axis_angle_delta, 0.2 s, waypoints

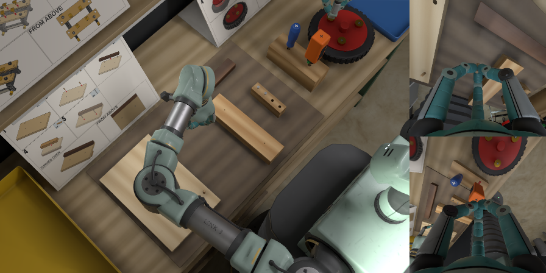R 439 -389 309, 0 0 -100, -100 -4 0, 0, tips 0 -7 146, 8 4 148, -5 5 147. L 530 29 108, 0 0 -100, 86 -50 0, 2, tips 0 8 146, 9 -5 146, -8 -4 146. Base. Camera 139 399 1345, 26 -26 -93, -72 -70 0

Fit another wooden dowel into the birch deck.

right position: 0.0 0.0 0.0; thumb: 0.0 0.2 -0.2; index: -0.7 -0.2 -0.3; middle: 0.5 -0.5 -0.3
left position: 2.9 6.9 0.0; rotation: 0.72 -0.47 -0.52 0.2; gripper: 0.0; thumb: 0.0 -1.4 -0.8; index: -1.6 1.0 -1.1; middle: 1.7 1.0 -1.2
base: 0.0 0.0 0.0
